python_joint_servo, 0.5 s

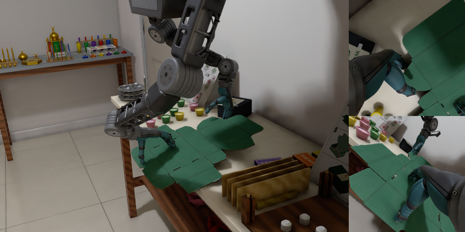R joints -22 8 -99 62 -78 -83 119, -70 38 807, 27 1 -96, 94 19 27, 96, tips 15 -18 120, 21 111 121, 4 112 122, -12 112 118. L joints 18 38 -68 95 51 -73 49, 226 125 859, -80 -7 -59, -60 12 79, 70, tips 15 -4 124, 21 -89 126, 4 -89 125, -12 -90 122. Torso joints 590. Base. Camera -488 -1181 1427, 35 87 -35, 92 -40 -5
right.servo_j([-0.391, 0.135, -1.724, 1.076, -1.361, -1.444, 2.073])
right.gripper.move(0.096)
right.move_thumb(0.015, -0.018, 0.120)
right.move_index(0.021, 0.111, 0.121)
right.move_middle(0.004, 0.112, 0.122)
right.move_ring(-0.012, 0.112, 0.118)
left.servo_j([0.307, 0.660, -1.185, 1.662, 0.891, -1.272, 0.857])
left.gripper.move(0.070)
left.move_thumb(0.015, -0.004, 0.124)
left.move_index(0.021, -0.089, 0.126)
left.move_middle(0.004, -0.089, 0.125)
left.move_ring(-0.012, -0.090, 0.122)
torso.move(0.590)
base.move(0.000, 0.000, 0.000)

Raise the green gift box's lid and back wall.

right.servo_j([-0.390, 0.145, -1.717, 1.101, -1.344, -1.431, 2.053])
right.move_thumb(0.016, -0.018, 0.120)
right.move_middle(0.004, 0.111, 0.122)
right.move_ring(-0.013, 0.112, 0.118)
left.servo_j([0.303, 0.665, -1.185, 1.674, 0.888, -1.273, 0.863])
left.move_index(0.021, -0.089, 0.125)
left.move_middle(0.004, -0.090, 0.125)
left.move_ring(-0.013, -0.090, 0.122)
